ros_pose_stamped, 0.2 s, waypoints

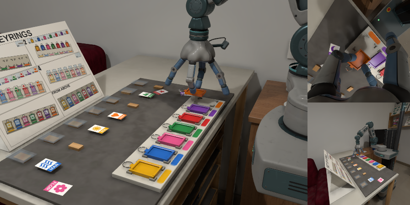R 417 -194 914, 0 0 -100, 0 100 0, 26, tips 0 -21 156, 102 0 154, 0 24 156, -100 0 155. Camera 106 743 1276, 41 -82 -39, -89 -45 0
pose: {position: {x: 0.4167, y: -0.1944, z: 0.9141}, orientation: {x: 0.002, y: 1.000, z: -0.002, w: 0.001}}
gripper: {position: 0.0264}
thumb: {thumb_x: 0.0000, thumb_y: -0.0215, thumb_z: 0.1559}
index: {index_x: 0.1019, index_y: 0.0000, index_z: 0.1537}
middle: {middle_x: 0.0000, middle_y: 0.0239, middle_z: 0.1561}
ring: {ring_x: -0.1004, ring_y: 0.0000, ring_z: 0.1546}

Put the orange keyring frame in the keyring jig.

pose: {position: {x: 0.3921, y: -0.2011, z: 0.9091}, orientation: {x: -0.002, y: 1.000, z: 0.001, w: -0.001}}
gripper: {position: 0.0117}
thumb: {thumb_x: 0.0000, thumb_y: -0.0111, thumb_z: 0.1509}
index: {index_x: 0.0983, index_y: 0.0000, index_z: 0.1556}
middle: {middle_x: 0.0000, middle_y: 0.0073, middle_z: 0.1480}
ring: {ring_x: -0.0983, ring_y: 0.0000, ring_z: 0.1553}
